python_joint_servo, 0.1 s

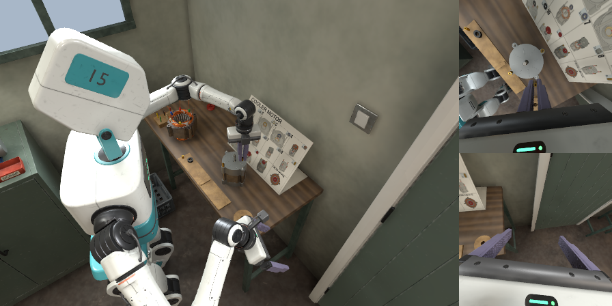R joints 34 57 -19 131 -128 96 41, 490 -297 1021, 61 2 -79, 4 -100 0, 128. L joints 94 27 -88 82 -87 94 139, 522 133 985, -1 0 -100, 99 -10 -1, 9. Torso joints 380. Camera 243 -632 1891, 19 65 -73, 96 -28 0
right.servo_j([0.601, 0.989, -0.327, 2.283, -2.231, 1.671, 0.719])
right.gripper.move(0.128)
left.servo_j([1.634, 0.476, -1.541, 1.429, -1.520, 1.641, 2.423])
left.gripper.move(0.009)
torso.move(0.380)

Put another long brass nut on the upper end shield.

right.servo_j([0.598, 0.991, -0.325, 2.283, -2.230, 1.669, 0.718])
left.servo_j([1.607, 0.471, -1.554, 1.426, -1.546, 1.606, 2.476])
left.gripper.move(0.000)
